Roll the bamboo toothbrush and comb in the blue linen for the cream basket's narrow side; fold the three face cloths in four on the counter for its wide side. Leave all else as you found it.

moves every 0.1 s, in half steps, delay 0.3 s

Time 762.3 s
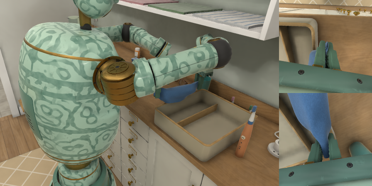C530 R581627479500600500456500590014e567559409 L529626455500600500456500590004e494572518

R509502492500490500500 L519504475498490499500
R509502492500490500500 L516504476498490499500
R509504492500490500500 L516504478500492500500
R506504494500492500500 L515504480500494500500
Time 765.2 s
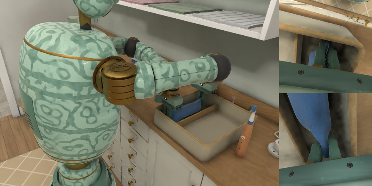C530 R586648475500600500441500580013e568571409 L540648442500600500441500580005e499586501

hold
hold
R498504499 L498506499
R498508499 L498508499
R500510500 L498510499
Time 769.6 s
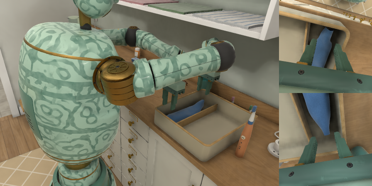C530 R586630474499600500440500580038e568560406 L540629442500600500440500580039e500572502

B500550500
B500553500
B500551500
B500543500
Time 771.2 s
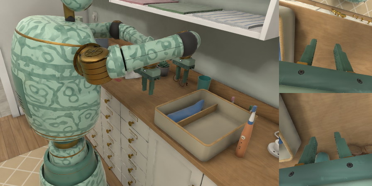C530 R564630504500600500440500580038e547560436 L518629472500600500440500580039e479572532

R492496493499516502500 L481488534
R490496493499516504500 L480488536500500500507
R490498493499518504500 L477486539500502500500
R490498493499518504500 L475484544500502500508
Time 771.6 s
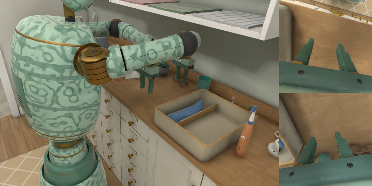C530 R563629503498600499447500585041e547560435 L516627476500600500441500580050e477571537

R490496493501518504500 L473484550
R488496492501520504503 L472482554502500501510e470482553
R486498491498520506500 L468480559e468486553
R486498491498522506500 L466480565499502502508e460482559
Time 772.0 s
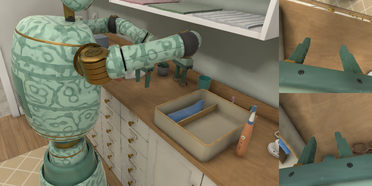C530 R561628502495600499459499591041e547559433 L511623486501600500441501581065e472567548

R486496491498524506500 L465482571e452478562
R485494489498524506500 L463482570502500501507e449480561
R483496488498526506500 L464482572502500501500
R483496488498528506504 L464482572501500503505
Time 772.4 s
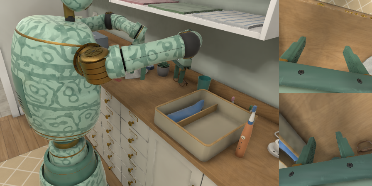C530 R558627500491600500475498597044e548559431 L504619500501600499442501581083e464565561

R481496488498530506500 L464484572
R479494487498530506500 L465486569500500500505
R480494485499530508500 L468488565
R478494484499532508503 L471488562501500503504e447496533
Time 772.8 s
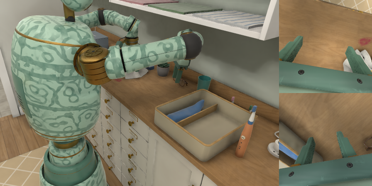C530 R555626498487599501496499600048e549559427 L496614516500600500442500581095e451563573

R476494484503532511500 L474490555
R475494486506530514500 L476492547502500501504
R471494484509530518500 L480494544
R469494484508530520504 L482494543
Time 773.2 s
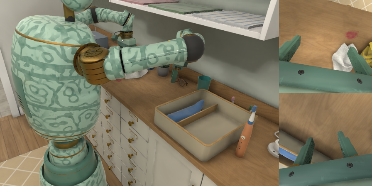C530 R550624494481598505520499598051e550560421 L489611529500600500442500581104e439563581

R469494484508530520500 L484496537
R469494484511530518500 L483496532
R469494484511530518500 L489498520
R471494484509530518504
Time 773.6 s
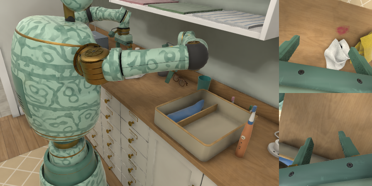C530 R545622492472595515540498592055e550563413 L486610537501600500442500581108e432563584

R473492485508530520500
R475494488511528518500
R476494490515524518500
R477492493519520519500
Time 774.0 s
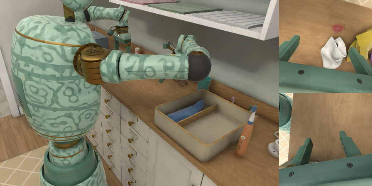C530 R538620488464588531563498578059e550568399 L484609541500600500442500581108e428563586

R481492494522516518500
R482492496522514516500
R482492496522514516500
R482492496522514516500
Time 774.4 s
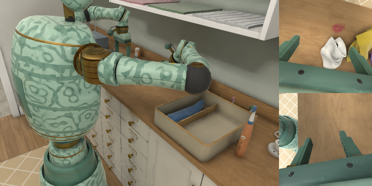C530 R533618486459578548575498567059e547573388 L484609541500600500442500581108e428563585

R484494499520512515500
R484494499521512513500
R485494499519512512500
R485492499517510512500
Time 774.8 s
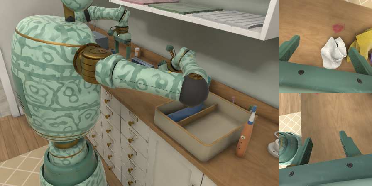C530 R529616486457564564582497558059e543578379 L484609541500600500442500581108e428563585

R487494500517510512500
R489494501515510511500
R489496501516508509500
R489496501514508509500
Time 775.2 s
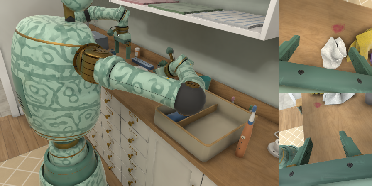C530 R526614486458551575586497550059e540580373 L484609541500600500442500581108e428563585

R492496499514508509500
R491494501514508509500
R491496501512506508500
R494496500512506508500
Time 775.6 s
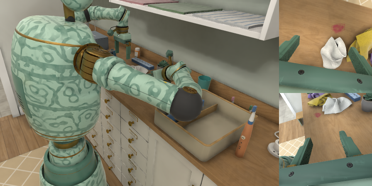C530 R524613486460540583590498544059e537582370 L484609541500600500442500581108e428563585

R496498501
hold
R498502499
hold
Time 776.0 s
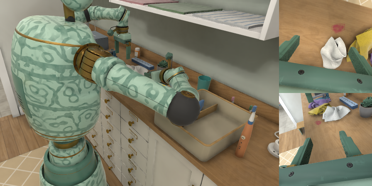C530 R523612486462531587592500540059e536584368 L484609541500600500442500581108e428563585

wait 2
L499506502500508500500
L500508506500514500496
L501510511500518500500
L501512511500518500497
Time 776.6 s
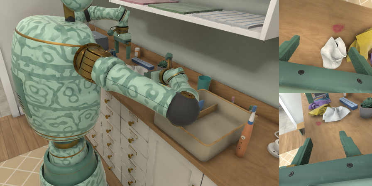C530 R523612486462531587592500540059e535584368 L484610541500600500444500583108e428563586

L501512509500520500500
L501512509500522500497
L503516511500524500500
L502520513500526500497e497524503
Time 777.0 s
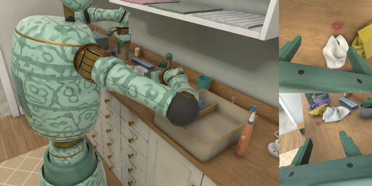C530 R523612486462531587592500540059e536584368 L485611543500600500456500590101e427566586

L502522513500528500500
L504524514500530500497
L505526516501532498500
L505528516501534498497
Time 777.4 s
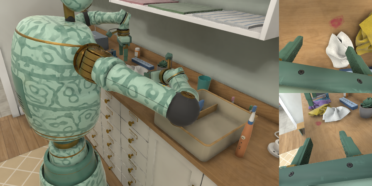C530 R523612486462531587592500540059e536584368 L485615546500600500474500597095e427572587

L505530516500536500500
L505532516500536500497
L507534517501538498500
L507534517501536498497
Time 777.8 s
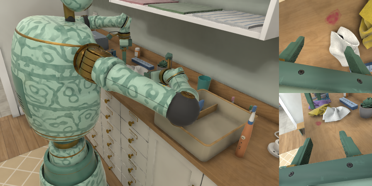C530 R523612486462531587592500540059e536584368 L487621549500600500500500600089e426578587

L508534515502536501500e502534494
L506536514502536501497
L506536513500532500500
L506536513501530498497
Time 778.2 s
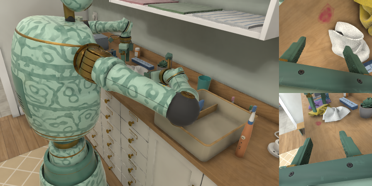C530 R523611486462531587592500540059e535584368 L488628553500600500528500596083e426586586

L509536511501530498500
L507534511500528500497
L506532508500524500500
L506532508501522498497
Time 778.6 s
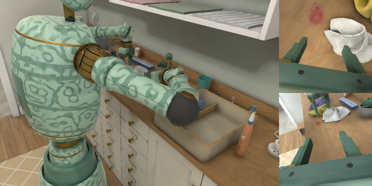C530 R523612486462531587592500540059e536584368 L490635556500600500550500586077e425594585

L506528508501520498500
L504526508500518500497
L504526506500516500500
L504522506503516499497
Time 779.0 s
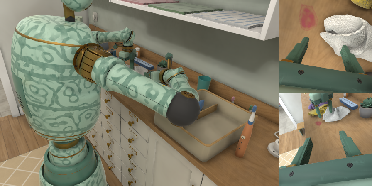C530 R523612486462531587592500540059e536584368 L492641558500600500565500576071e425599583

L503514505
L499506502500502500497
hold
L498502499500500500497
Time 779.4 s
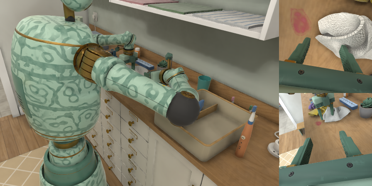C530 R523612486462531587592500540059e536584368 L493645559500600500573500569065e425603582

hold
L500502500500500500497
hold
L500502500500500500497
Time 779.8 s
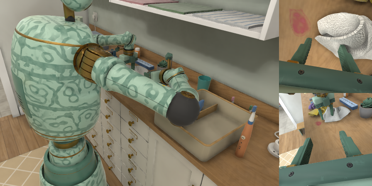C530 R523612486462531587592500540059e536584368 L492646559500600500573500569059e425603582

hold
L498502499500500500497
hold
L500502500500500500497
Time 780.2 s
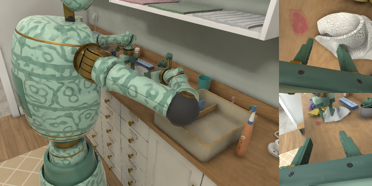C530 R523612486462531587592500540059e536584368 L492646559500600500573500569053e425603582

hold
L500502500500500500497
hold
L498502499501500498496
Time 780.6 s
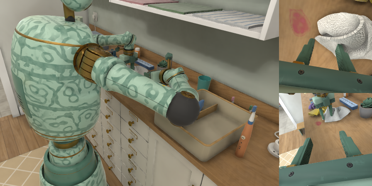C530 R523612486462531587592500540059e536584368 L492646559500600500573500569047e425603582

L501504498501502498500
L501508498500504500500
L501512498500508500500
L501514498500510500500
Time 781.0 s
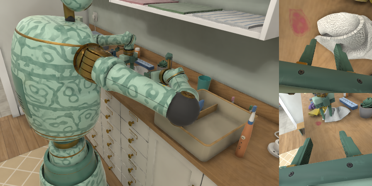C530 R523612486462531587592500540059e536584368 L492646559500600500573500568040e425603582

L501514498500508500500
L501514498e499510496
L498514499
L500510500500500500497
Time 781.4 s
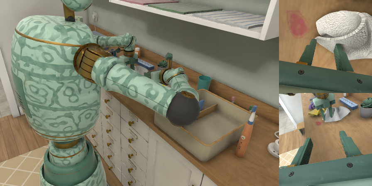C530 R523612486462531587592500540059e536584368 L493648559500600500577500564040e425605581

L500508500500500500508
hold
hold
hold
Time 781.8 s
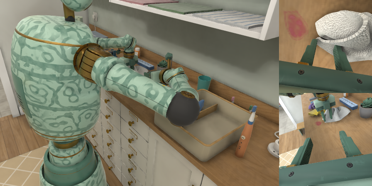C530 R523612486462531587592500540059e536584368 L493650559500600500577500564037e425607580

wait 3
L498506499
L498510499
L500510500
L500510500
L500510500
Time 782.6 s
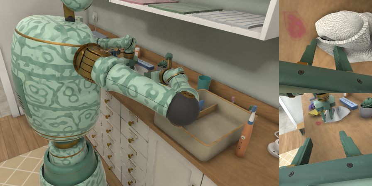C530 R523612486462531587592500540059e536584368 L493651559500600500577500564038e424607580

L500510500
L500512500
L500502500
hold
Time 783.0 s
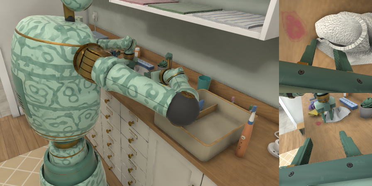C530 R523611486462531587592500540059e535584368 L493652559500600500577500564038e424608579

hold
hold
hold
hold
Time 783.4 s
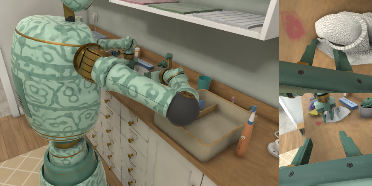C530 R523612486462531587592500540059e536584368 L493652559500600500577500564038e424608579

hold
L498504499
L498506499
hold
L498506499
L498508499
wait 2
L498506499500500500493
hold
L496508499499500502494
L495508496
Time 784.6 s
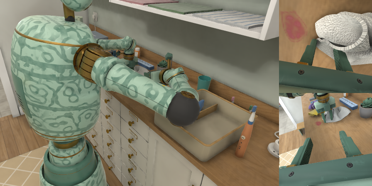C530 R523612486462531587592500540059e536584368 L493652559501600500577499564031e424608579

L495508496499500502495
L495508496
L495508496500500500494
L493508496
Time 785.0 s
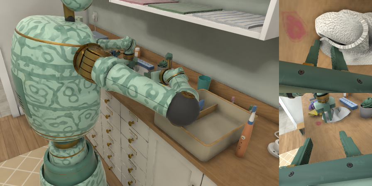C530 R523612486462531587592500540059e536584368 L492652558500600500577500564020e424608579

L493508496499500502495
hold
L495508496499500502496
L493508496
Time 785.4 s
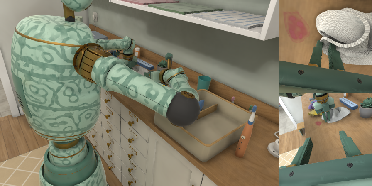C530 R523612486462531587592500540059e535584368 L492652558501600501577499564011e423608580

L495508496498500499497
L495508496
L494508498499500502500
hold
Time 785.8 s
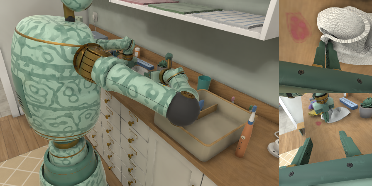C530 R523612486462531587592500540059e535584368 L491652557500600501577499564003e423608580

L496508499
hold
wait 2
L498492499498500499500
L498476499496500499500
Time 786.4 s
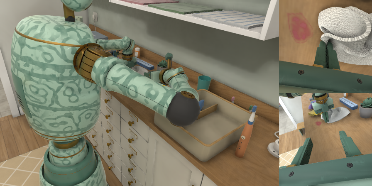C530 R523612486462531587592500540059e536584368 L491652557501600500577499564003e423608580

L499464502496500499500
L500460500496500499500
L500458500494500498500
L498454499492500498500
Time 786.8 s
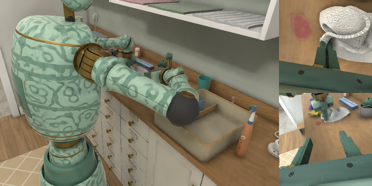C530 R523612487462531587592500540059e536584368 L490648557501600499577500564003e422606581

L499448497491502495500
L498444493488504492500
L495438488485504489500
L490434484485504489500e484474512
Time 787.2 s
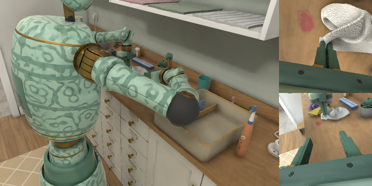C530 R523612486462531587592500540059e535584368 L490638557503600495577501563003e422600583

L487430483483504488500
L485426481482504486500
L486422479482506486500
L488420477479506487500
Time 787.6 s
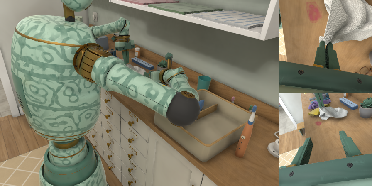C530 R523612486462531587592500540059e535584368 L489622554513598482580501560003e418594586

L493420475477502486500
L497418470478500484500
L500420468478500484500e503480503
L503424465477500486500
